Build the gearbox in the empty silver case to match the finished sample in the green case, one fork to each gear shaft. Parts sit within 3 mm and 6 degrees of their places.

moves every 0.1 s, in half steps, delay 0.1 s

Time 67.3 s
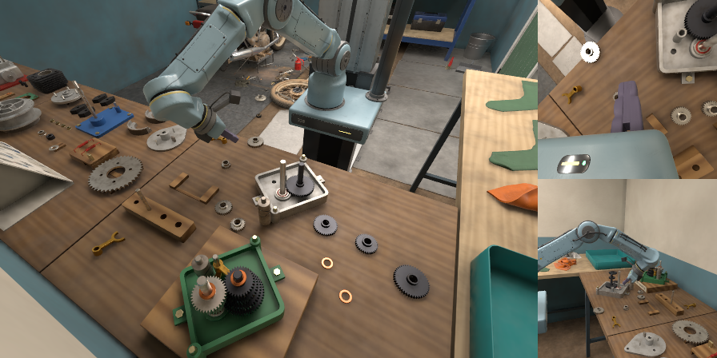C546 R474605386556577532549500413001e499535424

R478550511500506500500
R474562511500508500500
R470570513500510500500
R470570513500510500500
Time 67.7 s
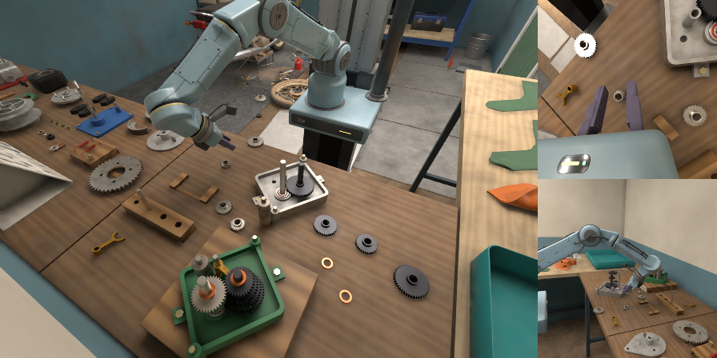C546 R470615388557577529545501411028e495540423

R476558513500508500500
R482542509500506500500
R490524504500504500500
R496510502
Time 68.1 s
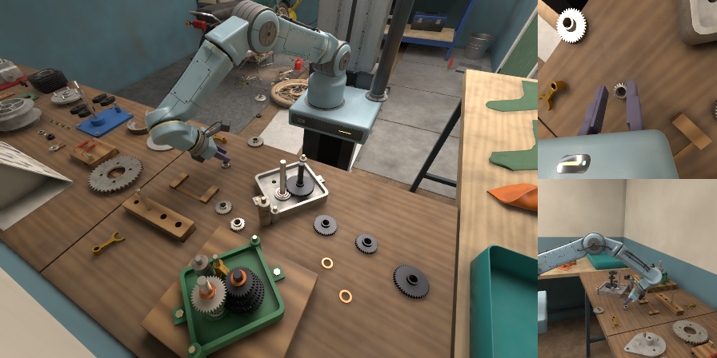C546 R465627390559576526539501408028e489548422

hold
hold
R498504500
R498510498
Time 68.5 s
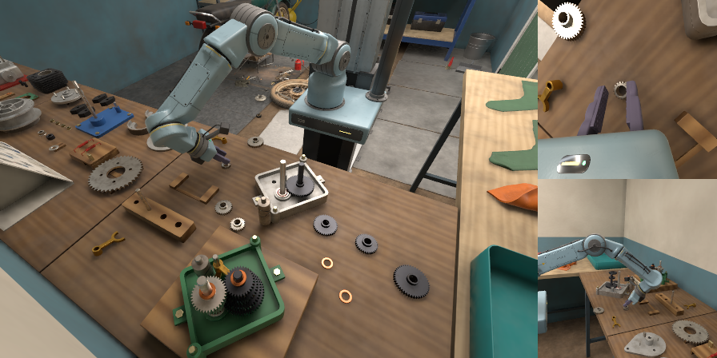C546 R464629390559576525539500408028e489549422

R498514498
R500512500
R500510500
R500508500
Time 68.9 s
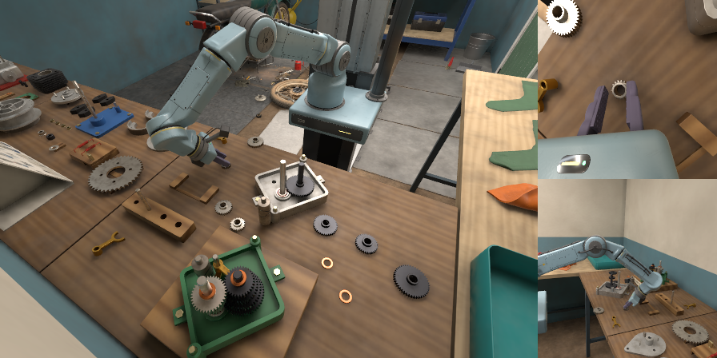C546 R464631390559576525539501408028e488551422

hold
hold
hold
R500502500500500500472
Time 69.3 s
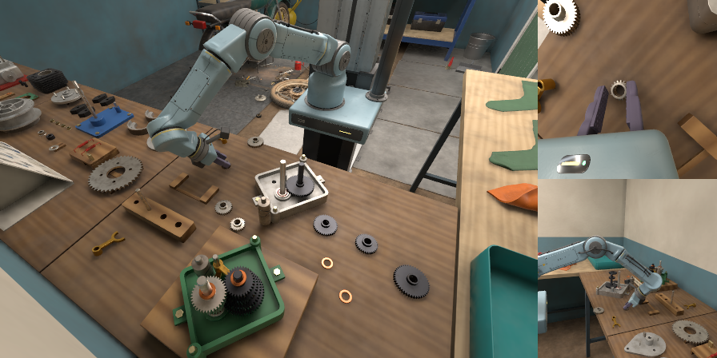C546 R464632390559576525539501408028e488551422

hold
hold
hold
hold
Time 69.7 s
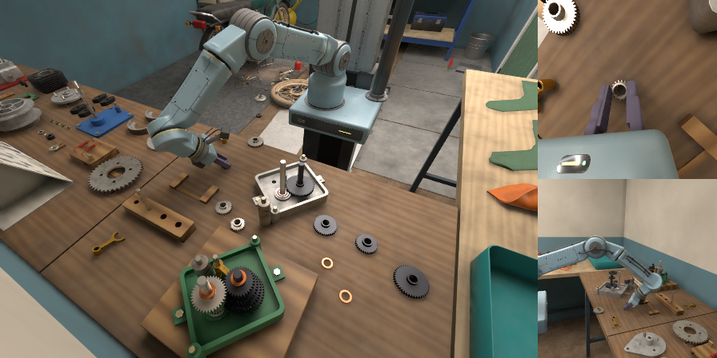C546 R464632390559576525539501408022e488552422

hold
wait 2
R510474492500504500500
R521448483500508500500
R539432469498512500500
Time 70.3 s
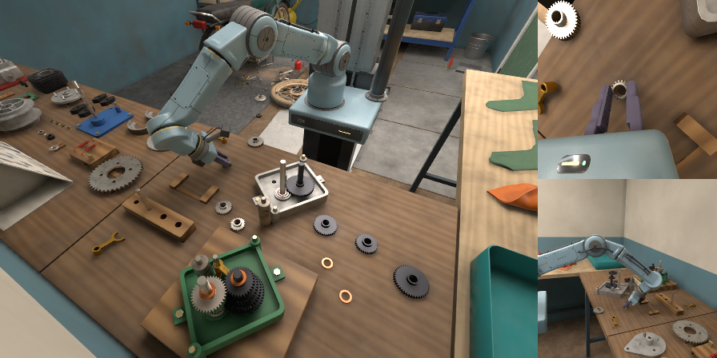C546 R465629389560576524537501407021e489550422

R555428456500516500500
R564426448500518500500
R566430446500520500500
R564434446500520498500
